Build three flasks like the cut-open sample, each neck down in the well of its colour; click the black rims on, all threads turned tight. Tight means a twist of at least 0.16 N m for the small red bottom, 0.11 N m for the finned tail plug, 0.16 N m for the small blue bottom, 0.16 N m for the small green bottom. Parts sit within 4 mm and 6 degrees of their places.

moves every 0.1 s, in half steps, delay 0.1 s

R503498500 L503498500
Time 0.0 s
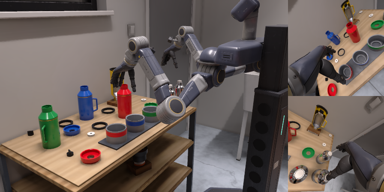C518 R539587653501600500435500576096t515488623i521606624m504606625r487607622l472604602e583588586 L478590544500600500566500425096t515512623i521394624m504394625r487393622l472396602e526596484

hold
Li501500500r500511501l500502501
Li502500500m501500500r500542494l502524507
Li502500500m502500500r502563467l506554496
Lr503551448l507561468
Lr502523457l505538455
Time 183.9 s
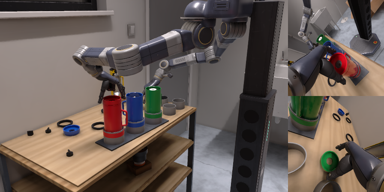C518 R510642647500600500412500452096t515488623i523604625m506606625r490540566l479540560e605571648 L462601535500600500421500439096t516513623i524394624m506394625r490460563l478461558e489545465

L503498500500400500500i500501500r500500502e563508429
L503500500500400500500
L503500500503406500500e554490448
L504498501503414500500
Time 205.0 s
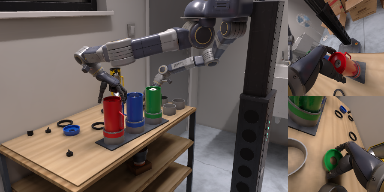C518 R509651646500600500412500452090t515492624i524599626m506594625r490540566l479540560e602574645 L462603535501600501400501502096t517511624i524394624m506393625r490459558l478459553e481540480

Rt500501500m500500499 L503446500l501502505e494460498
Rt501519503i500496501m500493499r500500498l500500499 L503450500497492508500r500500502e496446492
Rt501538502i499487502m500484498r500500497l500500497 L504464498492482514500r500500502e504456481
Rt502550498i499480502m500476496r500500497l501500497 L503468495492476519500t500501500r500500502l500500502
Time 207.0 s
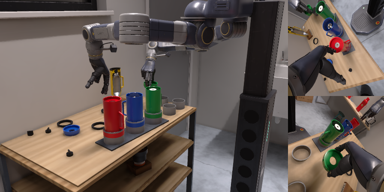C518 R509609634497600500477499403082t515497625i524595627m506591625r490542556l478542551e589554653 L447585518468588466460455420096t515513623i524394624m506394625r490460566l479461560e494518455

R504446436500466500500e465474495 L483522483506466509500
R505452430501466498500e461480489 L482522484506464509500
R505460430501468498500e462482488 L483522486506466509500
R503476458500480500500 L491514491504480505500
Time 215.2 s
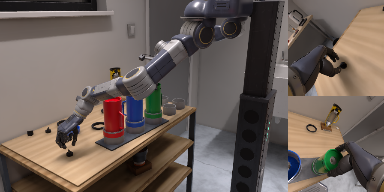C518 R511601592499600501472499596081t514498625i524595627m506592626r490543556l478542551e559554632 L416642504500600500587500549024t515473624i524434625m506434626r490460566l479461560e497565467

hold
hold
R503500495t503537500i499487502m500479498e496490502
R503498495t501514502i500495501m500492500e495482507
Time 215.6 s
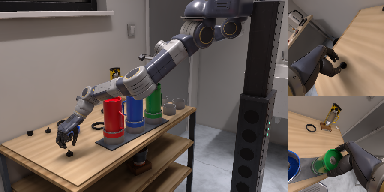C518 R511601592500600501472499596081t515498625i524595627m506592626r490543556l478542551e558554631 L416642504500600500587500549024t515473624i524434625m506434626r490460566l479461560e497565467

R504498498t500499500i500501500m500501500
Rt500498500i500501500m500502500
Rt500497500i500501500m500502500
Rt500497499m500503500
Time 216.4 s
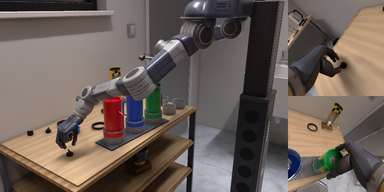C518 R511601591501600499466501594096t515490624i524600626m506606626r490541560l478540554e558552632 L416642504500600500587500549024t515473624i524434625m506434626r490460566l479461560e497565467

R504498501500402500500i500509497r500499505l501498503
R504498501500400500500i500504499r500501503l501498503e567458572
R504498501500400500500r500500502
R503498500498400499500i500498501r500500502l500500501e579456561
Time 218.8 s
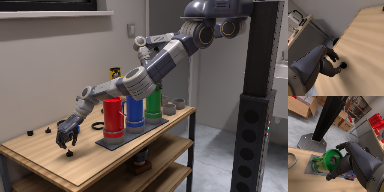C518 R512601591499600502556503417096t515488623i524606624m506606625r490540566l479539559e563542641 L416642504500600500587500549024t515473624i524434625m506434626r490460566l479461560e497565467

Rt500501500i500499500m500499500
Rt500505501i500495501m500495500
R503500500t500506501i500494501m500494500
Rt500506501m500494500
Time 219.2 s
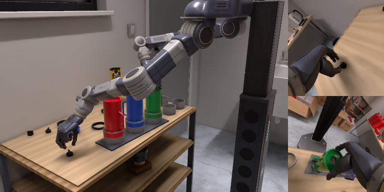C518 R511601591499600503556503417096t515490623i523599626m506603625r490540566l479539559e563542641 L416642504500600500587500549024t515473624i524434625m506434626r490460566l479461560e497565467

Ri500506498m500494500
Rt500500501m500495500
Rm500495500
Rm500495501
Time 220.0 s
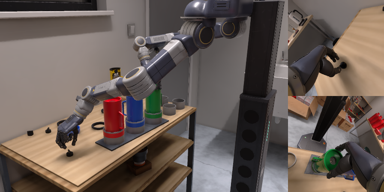C518 R512601591499600503556503417087t515494625i523598627m506593625r490540566l479539559e563542641 L416642504500600500587500549024t515473624i524434625m506434626r490460566l479461560e497565467

Rt502548498i499481502m500476496r500500497
Rt503548497i499481502m500475496r500500497l501501497
Rr500500497
R503504502r500500497l500500498
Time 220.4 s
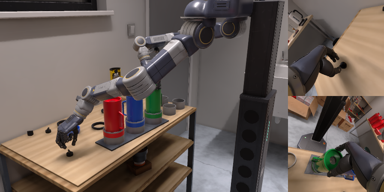C518 R511601591499600502556503417082t515497625i523596627m506592625r490540562l479540555e563542641 L416642504500600500587500549024t515473624i524434625m506434626r490460566l479461560e497565467

R503512502r500500497l500500498
R503516502499526502500e517508514
R503516502500568503500r500501497l500501498e554518541
R502514504500594503500t502549497m500478496l500501498e576522552
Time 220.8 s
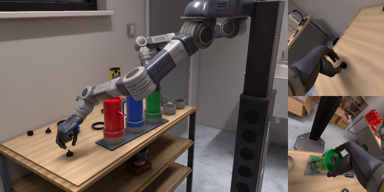C518 R511601591499600502543502410082t515496625i524595627m506591625r490540559l479540553e564543643 L416642503500600500587500549024t515473624i524434625m506434626r490460566l479461560e497565467

R504514505500600503500e583520549
R505514503500600503500e580512542
R506514502500598503500t504548497i499481502r500501499l500501499e571496535
R506514502500592503500e554480528
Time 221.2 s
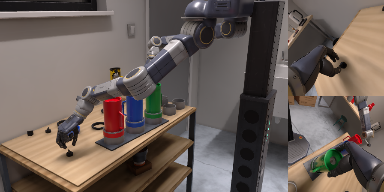C518 R511601591499600502469502405082t513496625i524596627m506591625r490541557l478541551e581545653 L417642504500600500587500549024t515473624i524434625m506434626r490460566l479461560e497565468

R506514502499582502500e540496516
R507514500500576500500r499502499e530532502
R507514500500574500500e518538496
R507514500502574501500e506536492
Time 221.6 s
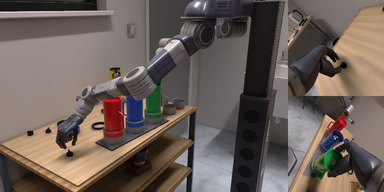C518 R511601591499600502420501440082t513496625i524595627m506591625r490542556l478542551e591545657 L416642504500600500587500549024t515473624i524434625m506434626r490460566l479461560e496565468

R507514500502578501500
R504514501499588502500
R503514500499596502500
R503512500500602503500e437560440
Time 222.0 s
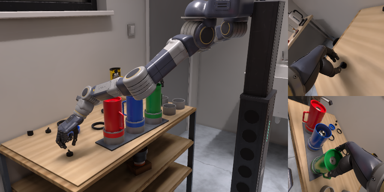C518 R511601591499600502401499489082t513496625i524595627m506591625r490543556l478542551e589555653 L417642504500600500587500549024t515473624i524434625m506434626r490460566l479461560e496565468

R503512500500602503500e425548432
R503512500500602503500e425544422
R504512498500600503500e432538420
R506512499502586501500e438510436
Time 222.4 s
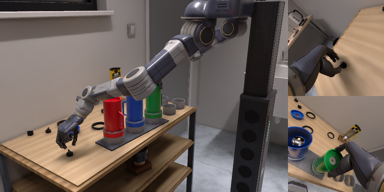C518 R511602591500600501421499561082t513496625i524595627m506591625r490543556l478542551e574565639 L417642504500600500587500549024t515473624i524434625m506434626r490460566l479461560e496565468

R506512499502574501500e425438471 L502498501
R504510501502562501500e425400488
R504506501502536501500e454428492
R504504501
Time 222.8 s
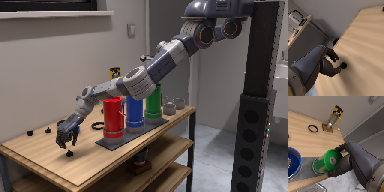C518 R511602591499600502470498595082t513496625i524595627m506591625r490543556l478542551e559555632 L416642504500600500587500549024t515473624i524434625m506434626r490460566l479461560e496565468

R504504501
hold
hold
hold
R503502500t502532501i499488502m500485498e492486497
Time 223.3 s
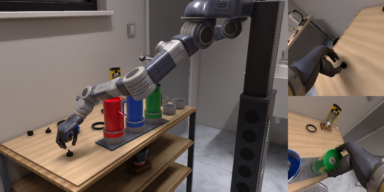C518 R512601591499600501472498596082t513496625i524595627m506591625r490543556l478542551e557552632 L416642504500600500587500549024t515473624i524434625m506434626r490460566l479461560e497565467

R503500500t500507501i500498501m500496500e491480499
Rt500499500i500502500m500501500e494488498
Rt500498500m500502500
Rt500498500m500503500
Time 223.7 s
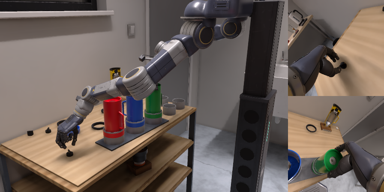C518 R511602591499600502472498596084t513494624i524595627m506592626r490543556l478542551e557549632 L416642504500600500587500549024t515473624i524434625m506434626r490460566l479461560e496565468

Rt501497499i500502499m500507500r500499501l500500501
Rt502496499i500505499m500514500r500498504l500498504
R503500502500494500500i500507498m500511499l500499503
R502500501501456498500i499507498m500506499r500499507l501499504
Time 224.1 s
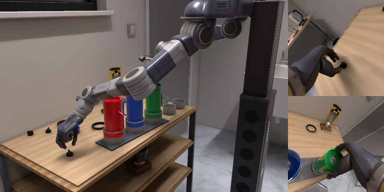C518 R511602591499600502472498596095t514490624i524599626m506601626r490542557l478541552e556549632 L416642504500600500587500549024t515473624i524434625m506434626r490460566l479461560e497565467

R502498501501414498500r500499505e539462559
R504498501500398500500r500500504l501498504e556448574
R506498502500396500500r500500502
R504498501500394500500r500500502l501499503e582450571
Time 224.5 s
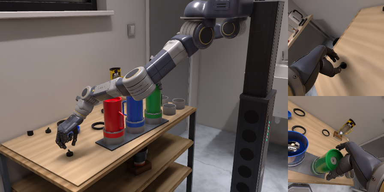C518 R511602591499600502427498568096t515488623i523606624m506607625r490540564l478540556e564542642 L416642504500600500587500549024t515473624i524434625m506434626r490460566l479461560e497565467

R503498500500394500500
R504500501501400498500r500500501l500500501e571438545
R504500501498406499500
R502498501497422500500e523418509
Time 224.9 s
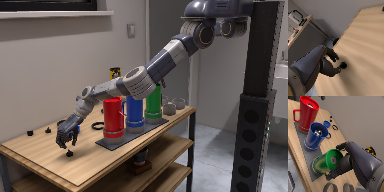C518 R512602591499600503400499495096t515488623i523606624m506607625r490540566l479539559e581530655 L416642504500600500587500549024t515473624i524434625m506434626r490460566l479461560e497564468

R499496502499444502500
R500496500500458500500
R500496500500460500500e493466490
R499498502499460502500e510520507
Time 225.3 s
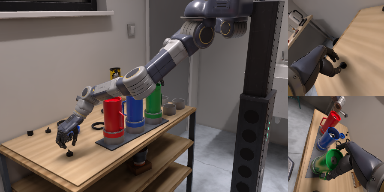C518 R512602591499600502414500450096t515488623i523606624m506607625r490540566l478539559e582514655 L416642504500600500587500549024t515473624i524434625m506434626r490460566l479461560e497565468

R502500501500454500500e524584522
R504500501501446498500e523614519
R504498501500440500500e512616504 Le495496504
R503498500500434500500e495608487
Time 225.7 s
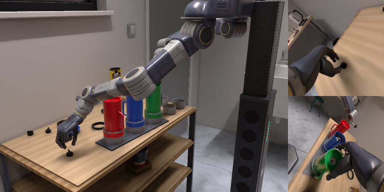C518 R511602591498600502436500423096t515488623i523606624m506607625r490540566l478539559e586527657 L416642504500600500587500549024t515473624i524434625m506434626r490460566l479461560e497565467

R503500500501418498500
R504502498501400498500
R503498500501394498500
R503500500501404498500e417488448
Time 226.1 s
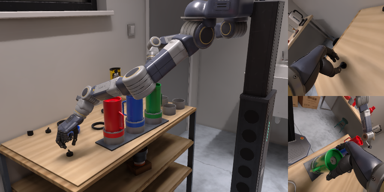C518 R512602591499600500483500401096t515488623i523606624m506607625r490540566l478539559e579544652 L416642504500600500587500549024t515473624i524434625m506434626r490460566l479461560e496564467

R503498500500442500500
hold
hold
hold
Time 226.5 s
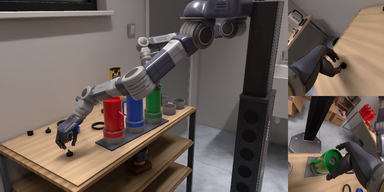C518 R511602591499600499538499408096t515488623i523606624m506607625r490540566l478539559e567542645 L416643504500600500587500549024t515473624i524434625m506434626r490460566l479461560e496564467

hold
Rt500501500i500499500m500498500
Rt500504501i500495501m500494500
Rt500505501i500494501
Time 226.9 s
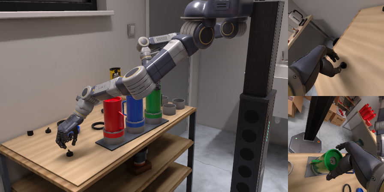C518 R512602591499600499538500407096t515488623i523606624m506607625r490540566l478539559e567542645 L416642504500600500587500549024t515473624i524434625m506434626r490460566l479461560e496564467

Rt500508501i500493501m500494501
Ri500495500m500494500
Rt500503500i501496500m500495500
Rt500498500i501496500m500495500
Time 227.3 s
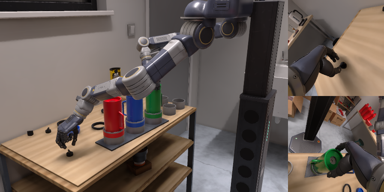C518 R512602591499600500538500407087t515496624i523597626m506599625r490540566l478539559e567542645 L416642504500600500587500549024t515473624i524434625m506434626r490460566l479461560e496564467

Ri500501500m500495500
Ri500501500m500495500
Rm500499500
Rt501524502i499488501m500490500r500500499l501501499
Rt502546498i499478500m500480497r500500497l501501498
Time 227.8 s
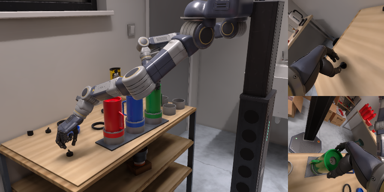C518 R512602591499600500538500407086t515493624i524596625m506593625r490540566l478539559e567542645 L416642504500600500587500549024t515473624i524434625m506434626r490460566l479461560e496564467

Rt503558492i498471499m500472495l501500497
Rt503556491m500471494r500500497l501500497
Rt503556490i498471498r500500497
R503510500l500500498
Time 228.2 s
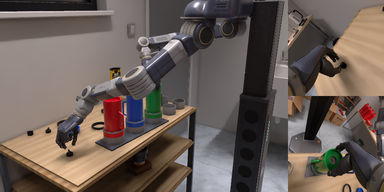C518 R511602591499600500538500407079t515499625i524593626m506593625r490540562l479539556e567542645 L416642504500600500587500549024t515473624i524434625m506434626r490460566l479461560e496564467

R503524500m499470494r500500497l500500498
R503530502502528501500
R505528503501570498500t504557490m499473495r500501497l500501498e556520535
R504528505500598497500e576516544
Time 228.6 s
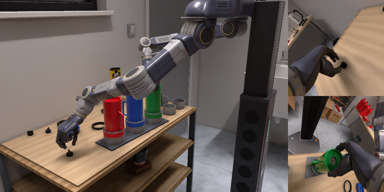C518 R511602591498600500522500402079t514498625i524592626m506592624r490540559l479539554e569543646 L417642503500600500587500549024t515473624i524434625m506434626r490460566l479461560e496564467

R504528505501606498500e580508542
R503526502500596500500r500501498l500501499e564490534
R504526501500580497500e540470523
R504526501500570497500e521462515
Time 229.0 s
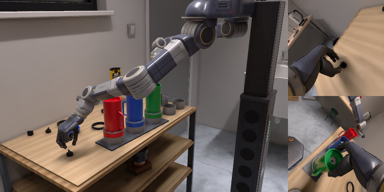C518 R511602591499600500457499410079t513498625i524592626m506592624r490541557l478541552e585542656 L417642504500600500587500549024t515473624i524434625m506434626r490460566l479461560e496564468

R504526501501564498500e504450508
R506526502500560497500r499501499l500501499e492452501
R507526500500556497500
R507526500500556497500
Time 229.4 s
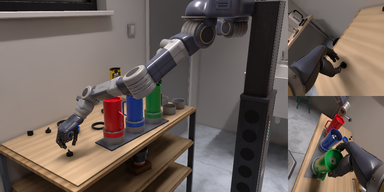C518 R511602591499600500419499441079t513498624i524592626m505592624r490542556l478541551e587529658 L417642504500600500587500549024t515473624i524434625m506434626r490460566l479461560e496564468

R507526500500564497500
R506526502500578497500
R504526501500590497500e468592470
R506526499500600497500e444580455
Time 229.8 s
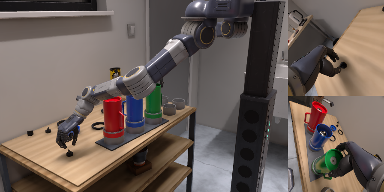C518 R511602591499600499400499495079t511498624i524592626m505592624r489543556l478542551e586538657 L417642504500600500587500549024t515473624i524434625m506434626r490460566l479461560e496564468

R506524499500606497500e426570438
R504524498498608496500e423564428
R504524498498608496500e426558418
R507524500501608496500e431542417
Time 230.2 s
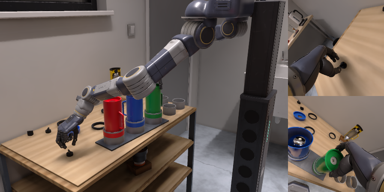C518 R511603591498600498426500568079t508499624i525592626m506593624r489543556l478542551e572552645 L417642504500600500587500549024t515473624i524434625m506434626r490460566l479461560e496564468

R508524499501596496500e438510432
R508524499499554494500e465498463
R506524499498518496500e491504489
Rt511556491m499472496
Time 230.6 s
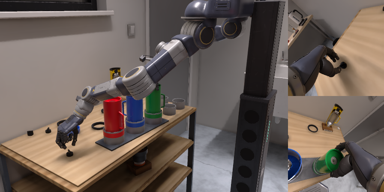C518 R511603591498600500471500596078t505500624i526592626m507593624r489543556l478542551e559554632 L416642504500600500587500549024t515473624i524434625m506434626r490460566l479461560e496564468

hold
L500504503
L499522504500496500500
L498536506
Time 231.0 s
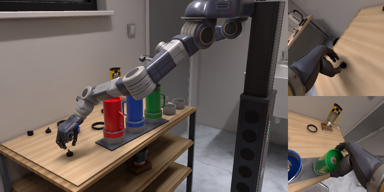C518 R511603591498600500472499596078t505500624i526592626m507593624r489543556l478542551e559554632 L416643504500600500587500550024t515473624i524434625m506434626r490460566l479461560e496564468

L499536504
L500526503
L502512501
L502502501
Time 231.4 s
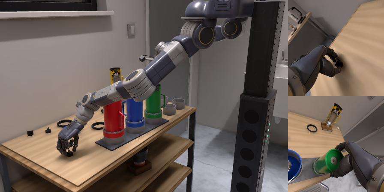C518 R511603591498600500472499596078t505500624i526592626m507593624r489543556l478542551e559554632 L416650504500600500586500551024t515473624i524434625m506434626r490460566l479461560e496568472

hold
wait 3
L500498503
L499498504
hold
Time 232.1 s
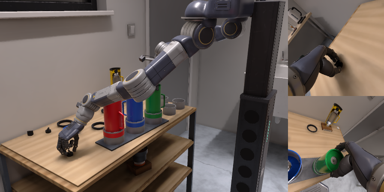C518 R511603591498600500472499596078t505500624i526592626m507593624r489543556l478542551e559554632 L416651505500600500586500551024t515473624i524434625m506434626r490460566l479461560e496568472

hold
R507512500t510551493i497475499m499474496e502500501 Lt500498500i500502500m500502500
R507502500t504523501i498489501m499488500e498490503 Lt500494500i500505500m500505500
R506500499t499500500i500500501m500500501e498490503 Li500505500m500505500
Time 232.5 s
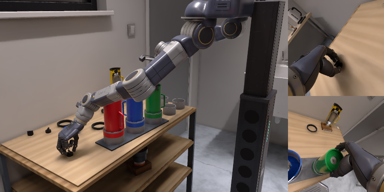C518 R511602591499600500472500596079t507499624i526592626m507593624r489543556l478542551e559553632 L416651505500600500586500551022t515472624i524435625m506435626r490460566l479461560e496568473

Rt498498500i500501500m500501500 L503498500t500495500i500505500m500506500
Rt498497500i500502500m500502500 Lt500496500i500505500m500500499
Rt499497500i500503500m500503500 Lt500501500i500505500
Rt503493499i499510499m500511500r500498502l500499501 Li500506500
